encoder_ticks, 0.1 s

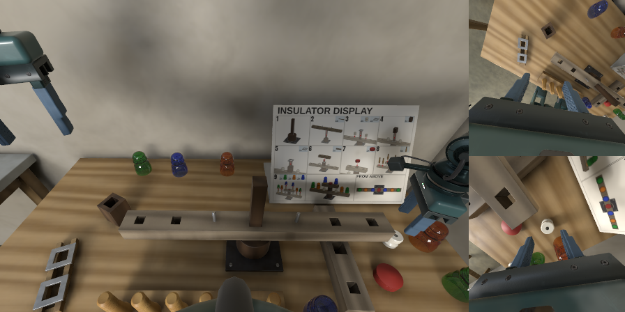R joints 108 81 -119 110 -91 78 -40, 386 -410 110, 0 0 -100, 93 -37 0, 53. L joints 122 64 -89 109 115 -112 70, 369 294 367, 0 -1 -100, 33 -95 1, 66. Torso joints 354. Base. Head 0 40. Camera 114 0 532, 76 0 -64, 0 -100 0
3273,2966,692,3296,1010,2932,1596,53,3432,2771,1041,3291,3358,771,2847,66,354,0,0,2048,2048,2504

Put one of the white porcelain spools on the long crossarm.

3226,2960,669,3268,985,2864,1612,53,3467,2769,1016,3273,3364,758,2784,66,355,0,0,2048,2050,2505
